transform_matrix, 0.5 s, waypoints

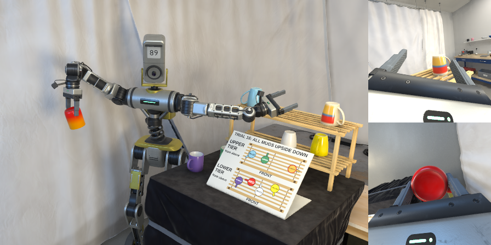R 508 -244 299, 12 1 -99, -50 -87 -7, 76. L 227 766 410, -46 82 34, 74 57 -36, 104. Base. Camera 1987 796 784, -91 -28 -29, -31 95 3
right matrix: 0.860 -0.497 0.115 0.508 -0.501 -0.865 0.009 -0.244 0.095 -0.066 -0.993 0.299; gripper: 0.076
left matrix: 0.487 0.743 -0.459 0.227 -0.093 0.567 0.819 0.766 0.868 -0.356 0.345 0.410; gripper: 0.104
base: 0.000 0.000 0.000

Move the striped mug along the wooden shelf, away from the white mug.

right matrix: 0.423 -0.905 0.037 0.490 -0.904 -0.425 -0.048 -0.194 0.059 -0.013 -0.998 0.254; gripper: 0.066
left matrix: 0.859 0.293 -0.419 0.284 -0.076 0.883 0.463 0.638 0.506 -0.366 0.781 0.446
